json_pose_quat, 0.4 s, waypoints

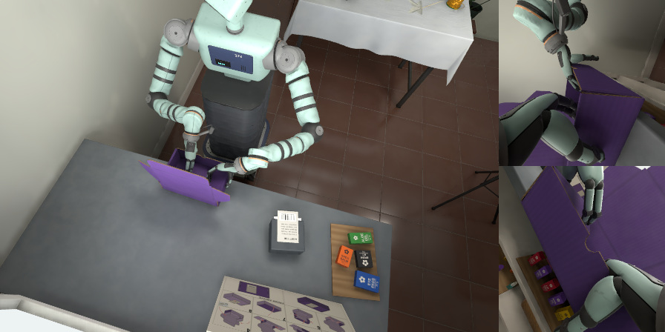R 539 -50 807, 16 -13 -98, 97 23 13, 81, tips 12 -10 103, 18 89 104, 4 88 106. L 601 95 850, 56 -20 -81, 8 98 -19, 57, tips 12 -4 105, 18 -75 105, 3 -72 105. Base. Camera 991 272 1863, -44 -7 -90, -27 96 6
{"right": {"position": [0.539, -0.050, 0.807], "rotation": [0.105, 0.622, 0.776, -0.001], "gripper": 0.081, "thumb": [0.012, -0.010, 0.103], "index": [0.018, 0.089, 0.104], "middle": [0.004, 0.088, 0.106]}, "left": {"position": [0.601, 0.095, 0.850], "rotation": [0.293, 0.009, 0.951, -0.101], "gripper": 0.057, "thumb": [0.012, -0.004, 0.105], "index": [0.018, -0.075, 0.105], "middle": [0.003, -0.072, 0.105]}, "base": [0.000, 0.000, 0.000]}

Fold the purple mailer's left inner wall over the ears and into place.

{"right": {"position": [0.540, -0.051, 0.798], "rotation": [0.091, 0.622, 0.778, -0.015], "index": [0.017, 0.090, 0.104], "middle": [0.005, 0.084, 0.107]}, "left": {"position": [0.602, 0.100, 0.845], "rotation": [0.292, 0.020, 0.953, -0.081], "gripper": 0.055, "thumb": [0.012, -0.002, 0.105], "index": [0.019, -0.073, 0.105], "middle": [0.003, -0.065, 0.105]}}
